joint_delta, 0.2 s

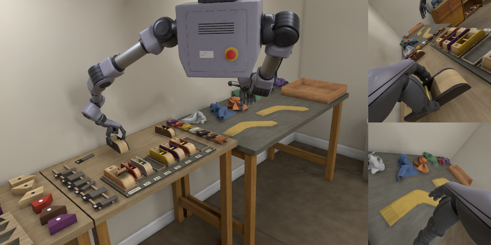R joints 31 -15 57 160 56 -163, 627 -9 1017, -6 4 -100, 99 -11 -6, 96, tips 15 -12 123, 26 105 124, 5 106 125, -16 106 122, -40 102 103. L joints -26 60 59 126 -53 -99, 200 620 943, -3 -5 -100, -80 60 0, 51, tips 13 -14 124, 23 -79 125, 5 -80 125, -12 -42 56, -28 -39 52. Torso joints 787. Base. Camera -1220 -233 1698, 88 29 -39, 28 -96 -6

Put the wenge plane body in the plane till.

R500500499499500500500 L492556512524404504485t508445477i497531492m500529490r500499500l500499499 B500500500
